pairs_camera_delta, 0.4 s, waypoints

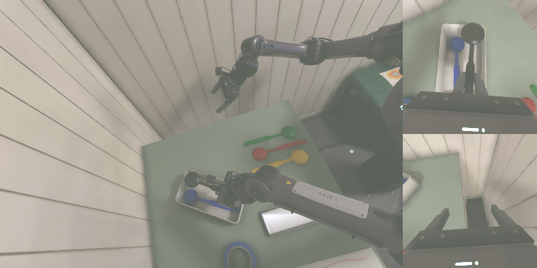R 68 -149 922, -49 50 71, -18 -86 49, 100. L 70 208 770, -26 26 93, 39 -85 35, 21. Camera 879, -20 -45 -87

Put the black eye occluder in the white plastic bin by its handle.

R: position x=+0 y=+0 z=+0 | L: position x=+3 y=+22 z=+50 rotation rx=+0.0 ry=-0.3 rz=+0.0 grip=-21
